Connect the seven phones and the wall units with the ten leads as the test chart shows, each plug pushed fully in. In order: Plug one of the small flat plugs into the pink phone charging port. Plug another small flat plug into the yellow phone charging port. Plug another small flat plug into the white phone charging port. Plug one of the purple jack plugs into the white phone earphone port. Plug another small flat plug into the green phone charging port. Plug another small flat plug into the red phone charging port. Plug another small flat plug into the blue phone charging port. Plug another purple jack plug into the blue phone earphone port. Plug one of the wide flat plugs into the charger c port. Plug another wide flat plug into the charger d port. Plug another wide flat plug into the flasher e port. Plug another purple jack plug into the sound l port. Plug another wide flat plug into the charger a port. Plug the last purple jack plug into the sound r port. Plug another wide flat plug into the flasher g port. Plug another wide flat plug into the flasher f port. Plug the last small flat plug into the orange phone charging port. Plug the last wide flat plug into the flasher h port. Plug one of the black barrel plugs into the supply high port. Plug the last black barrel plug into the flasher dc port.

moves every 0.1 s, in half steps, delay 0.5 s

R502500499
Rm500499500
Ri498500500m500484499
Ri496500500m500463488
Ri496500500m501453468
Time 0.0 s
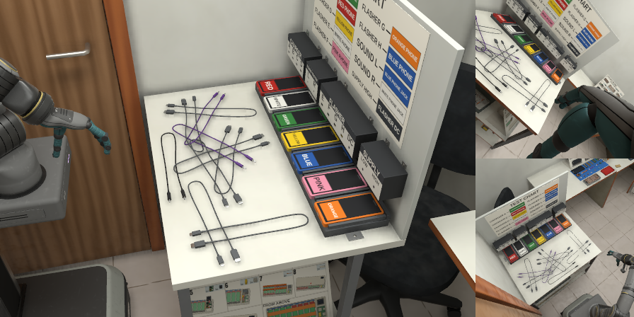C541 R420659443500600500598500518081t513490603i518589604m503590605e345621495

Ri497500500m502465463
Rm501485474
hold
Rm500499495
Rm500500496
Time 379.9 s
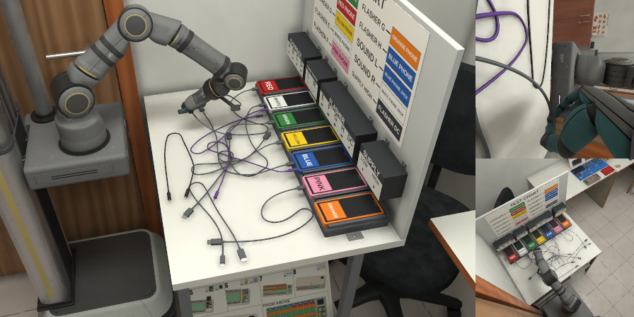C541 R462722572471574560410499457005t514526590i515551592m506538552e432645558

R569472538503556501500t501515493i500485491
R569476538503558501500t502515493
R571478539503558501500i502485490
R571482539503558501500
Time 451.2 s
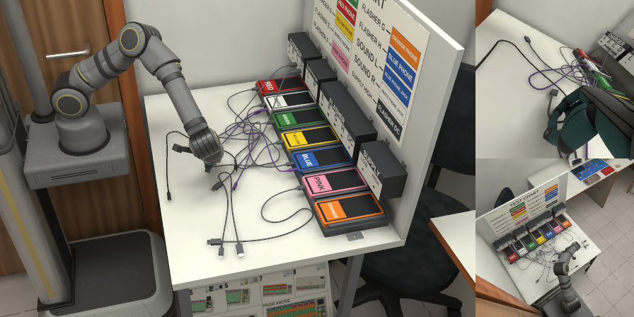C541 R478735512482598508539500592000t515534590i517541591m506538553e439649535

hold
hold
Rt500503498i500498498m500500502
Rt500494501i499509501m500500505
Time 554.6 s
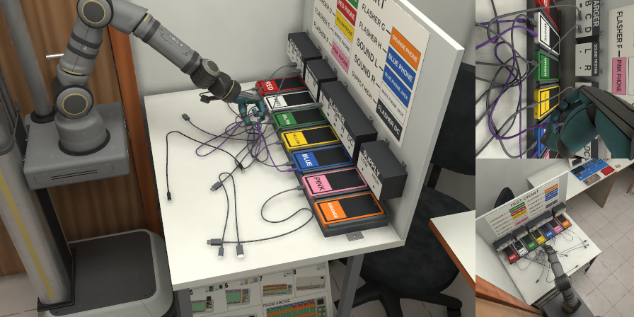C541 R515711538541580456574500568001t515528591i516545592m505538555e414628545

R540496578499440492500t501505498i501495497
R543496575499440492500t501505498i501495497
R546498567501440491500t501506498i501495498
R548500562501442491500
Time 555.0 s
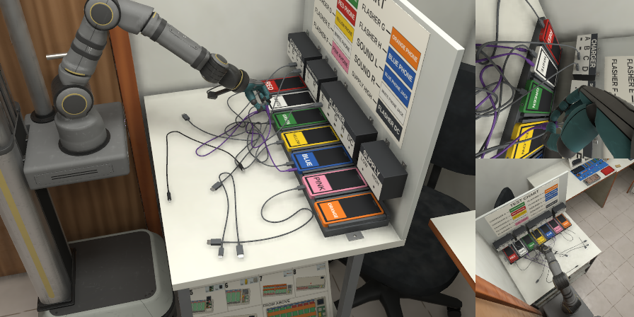C541 R521709552555577469549500587000t514530590i516543591m505538554e417629546

R541502545501454493500
R524500527t501507497i501495497
R510498509501490497500t500503499i500498499m500501499
Rt500502500i500499500m500500501
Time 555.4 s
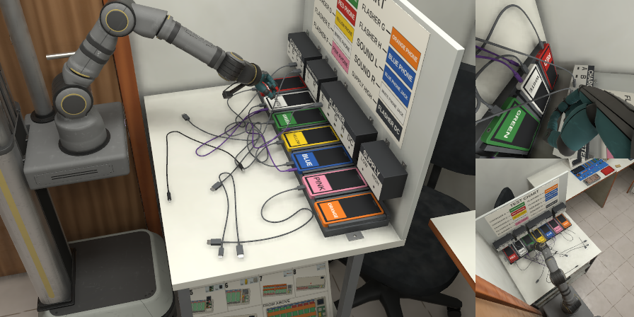C541 R529708567566574490515500599000t515532589i517541590m505538553e425635548

Rt500501500i500500499m500499502
Rt500501499i500500499m500500502
R494498492505508502500t500500499i500502499m500500503
R490496482512520508500t500495501i499508501m500500504
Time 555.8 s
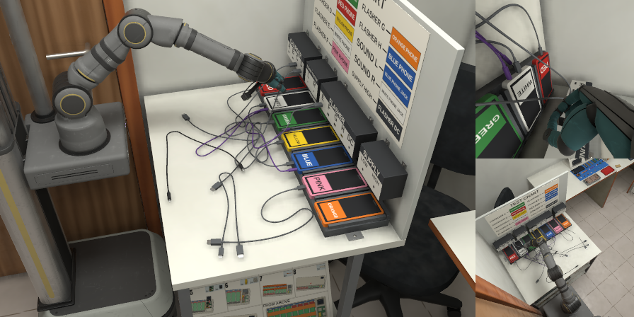C541 R535708575569572507490500600000t515532590i517541591m505538553e434644548

R483494470520532511500t500492501i498513501m500498505
R477494462528542514500t500492501i498512501m500499505
R475494456531548517500t500495500i499507500m500500504
R474494455534552518500i500502500m500501503
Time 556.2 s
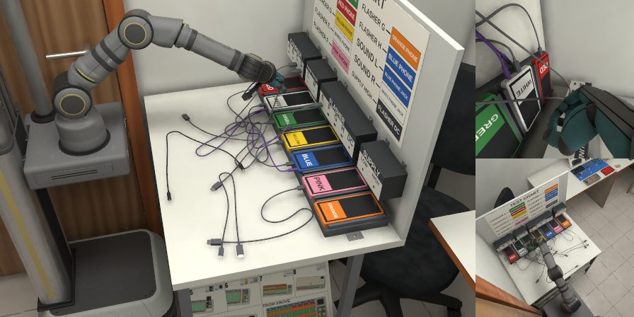C541 R535708575569572507490499600000t514532590i516542591m506537554e434644548

R476494454534552518500
R477496456533552516500
R477496457533552516500
R480498459531552517500
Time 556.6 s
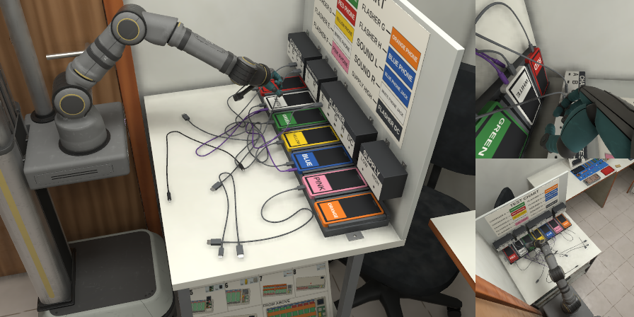C541 R532707570566575503510487599008t514525591i514555592m506536560e431640546

R483500460534552518500
R486500462534550518500
R488500466534550518500
R490502467531552517500
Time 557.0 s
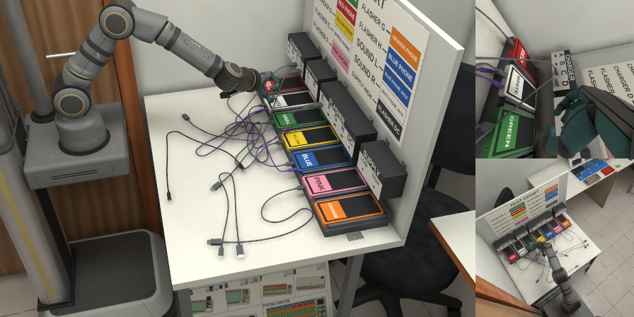C541 R527706562558581500542470586010t514523591i515556592m506537562e425635544

R494506470531552517500
R496508471533552516500
R500508474534552518500
R502508475534552518500
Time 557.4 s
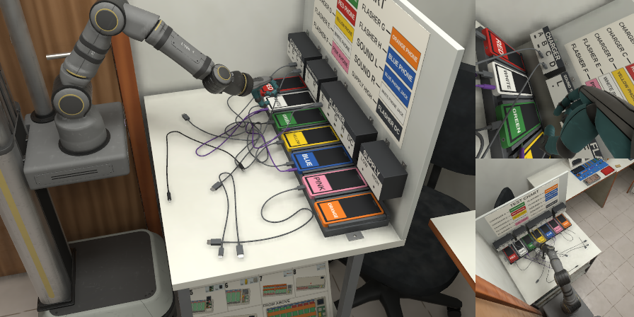C541 R524707554548588501572460557010t514523591i515556592m506537562e420631542

R504510479532550519500
R506512478531550517500
R508512479533552516500
R511512480533552516500
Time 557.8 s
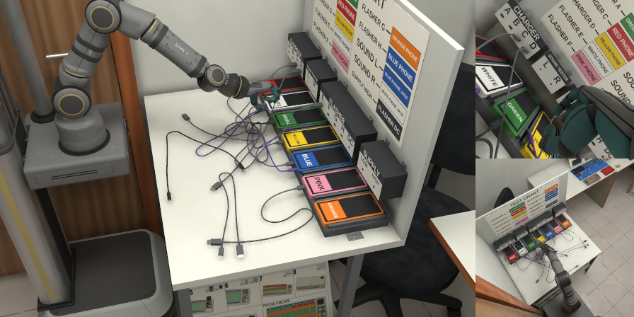C541 R522708550541591505587460528010t514523591i515556592m506537562e418630542

R513514484533552516500
R514514483531552517500
R514516483531552517500
R515516485531550517500
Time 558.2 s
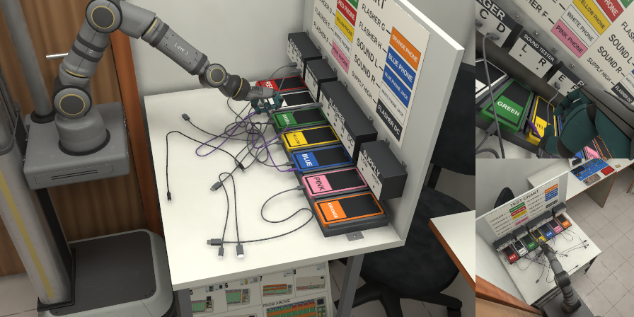C541 R523710546533594513594469488010t514523591i515556592m506537562e418630544

R512514488528544514500
R509510492523536512500
R506506493514522507500
R504502494508512503500
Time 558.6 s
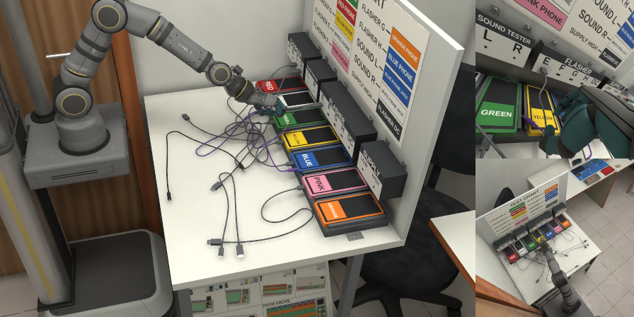C541 R525713543528593522587484454010t514523591i515556592m506537562e421632547

R501500497503504501500
hold
hold
R503502518493500505500
